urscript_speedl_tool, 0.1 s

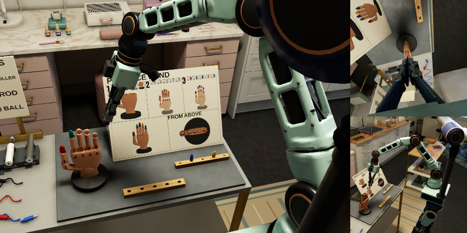R -159 620 765, -32 94 -10, 28 -1 -96, 1. Base. Camera 901, 3 63 78, 100 -5 0

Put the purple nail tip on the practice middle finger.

speedl(in_tool([-0.192, -0.007, 0.032, 0.00, 0.00, 0.00]), a=5)
rq_move(255)
set_base([0.000, 0.000, 0.00])
